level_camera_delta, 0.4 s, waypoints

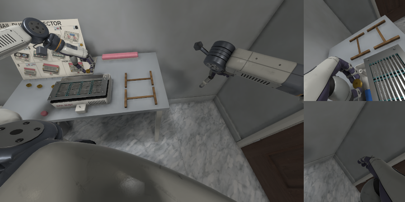R 298 410 422, 1 100 8, 84 -6 53, 96, tips 15 -29 113, 21 122 114, 4 122 115, -12 123 111, -29 119 90. L -333 398 484, -1 100 -1, -93 -1 -37, 16, tips 15 -31 124, 24 -64 126, 7 -62 125, -10 -42 56, -22 -42 51. Base. Head 23 54. Camera 521, 0 81 58, 100 0 0

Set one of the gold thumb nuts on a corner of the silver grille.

R500500500t500500500i500500500m500500499r500501500l500500500 L574508478500486499485t502487496i499509497m500505498r500500500l501501501 B500500500
